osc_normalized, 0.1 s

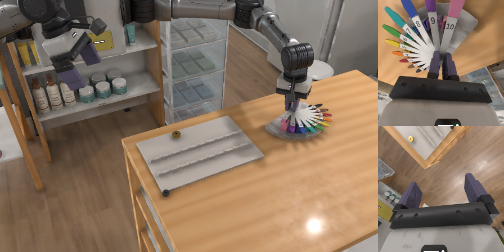R 526 -26 335, 13 31 -94, 88 -47 -3, 94. L 521 584 77, 6 7 -100, -76 -64 -9, 11. Base. Camera 1290 -50 768, -72 27 -64, 35 94 0

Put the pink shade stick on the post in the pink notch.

[0.000, 0.000, 0.000, 0.000, 0.000, 0.000, -1.00, 0.002, 0.000, -0.007, -0.001, 0.007, 0.001, 1.00, 0.000, 0.000, 0.000]
